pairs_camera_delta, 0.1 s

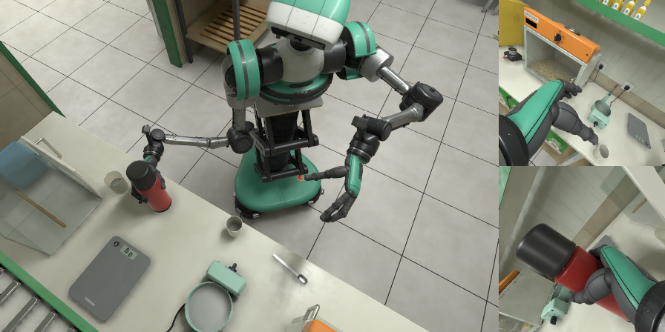R -317 85 961, 56 72 -40, -83 50 -27, 52, tips 16 9 124, 20 77 125, 4 75 125, -13 79 122, -28 96 106. L 170 77 740, -83 45 34, -26 -84 47, 96, tips 15 9 124, 21 -103 125, 4 -103 125, -13 -104 122, -28 -102 103. Camera 1022, 0 -49 -87

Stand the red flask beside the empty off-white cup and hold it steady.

R: position x=+3 y=-6 z=-13 rotation rx=+0.0 ry=-0.2 rz=-0.4 grip=-15 thumb thumb_x=+2 thumb_y=+32 thumb_z=-3 index index_x=+0 index_y=-22 index_z=-5 middle middle_x=+1 middle_y=-13 middle_z=-4 ring ring_x=+1 ring_y=-7 ring_z=-1 little little_x=+0 little_y=-10 little_z=+3 | L: position x=+0 y=+0 z=+0 thumb thumb_x=+0 thumb_y=+0 thumb_z=+0 index index_x=+0 index_y=+0 index_z=+0 middle middle_x=+0 middle_y=+0 middle_z=+0 ring ring_x=+0 ring_y=+0 ring_z=+0
